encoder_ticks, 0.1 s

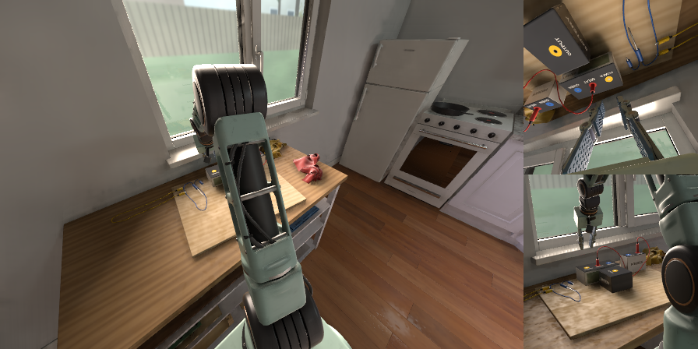R joints 18 28 4 93 -16 23 15, 686 -200 193, 56 -23 -80, 31 95 -6, 30. Torso joints 310. Base. Camera -15 79 639, 60 -51 -62, -65 -76 0
2253,2369,2091,3105,1864,2306,2213,30,310,0,0,2048

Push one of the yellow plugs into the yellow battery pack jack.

2276,2431,2164,2990,1895,2432,2127,30,310,0,0,2048
